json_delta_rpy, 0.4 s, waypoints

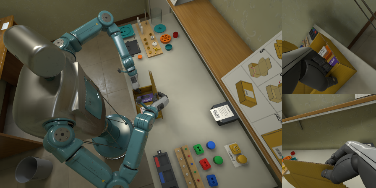R 494 -67 259, -1 81 -59, 100 1 0, 0, tips 15 39 124, 20 50 125, 4 51 125. L 390 102 62, 18 0 -98, 0 100 0, 3, tips 16 -35 124, 22 -53 126, 5 -54 125. Base. Camera 419 -429 993, -2 47 -88, 97 -20 -13

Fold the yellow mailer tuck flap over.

{"right": {"position": {"x": -16.9, "y": -0.8, "z": -3.7}, "rotation": {"roll": 0.4, "pitch": -21.3, "yaw": -0.1}, "thumb": {"thumb_x": 3.6, "thumb_y": 29.4, "thumb_z": -14.1}, "index": {"index_x": -1.2, "index_y": -20.4, "index_z": -10.6}, "middle": {"middle_x": 0.5, "middle_y": -9.2, "middle_z": -5.1}}, "left": {"position": {"x": -0.6, "y": 1.1, "z": -4.7}, "rotation": {"roll": 0.2, "pitch": 0.1, "yaw": -0.1}, "grip": 0.00, "thumb": {"thumb_x": 3.7, "thumb_y": -31.7, "thumb_z": -14.7}, "index": {"index_x": -3.5, "index_y": 22.8, "index_z": -11.1}, "middle": {"middle_x": 0.0, "middle_y": 8.4, "middle_z": -4.4}}, "base": {"forward": 0.0, "left": -0.1, "turn_left": 0.0}}
